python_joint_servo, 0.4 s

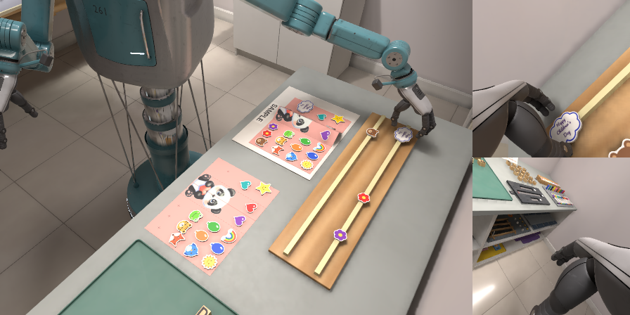R joints 27 10 -29 122 1 -104 31, 456 -121 171, 0 0 -100, 100 0 0, 96, tips 15 -12 123, 21 106 124, 4 106 125. L joints -38 42 73 51 62 -45 -15, -1 829 52, 1 1 -100, -36 -93 -1, 60, tips 15 -9 124, 21 -84 125, 4 -85 125. Torso joints 360. Base. Camera 915 604 781, -65 -22 -73, -32 95 0
right.servo_j([0.471, 0.173, -0.511, 2.132, 0.019, -1.819, 0.541])
right.gripper.move(0.096)
right.move_thumb(0.015, -0.012, 0.123)
right.move_index(0.021, 0.106, 0.124)
right.move_middle(0.004, 0.106, 0.125)
left.servo_j([-0.656, 0.732, 1.272, 0.883, 1.091, -0.793, -0.262])
left.gripper.move(0.060)
left.move_thumb(0.015, -0.009, 0.124)
left.move_index(0.021, -0.084, 0.125)
left.move_middle(0.004, -0.085, 0.125)
torso.move(0.360)
base.move(0.000, 0.000, 0.000)

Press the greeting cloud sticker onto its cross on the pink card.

right.servo_j([0.472, 0.173, -0.512, 2.131, 0.019, -1.819, 0.541])
left.servo_j([-0.633, 0.742, 1.254, 0.845, 1.088, -0.777, -0.277])
left.move_middle(0.005, -0.085, 0.125)
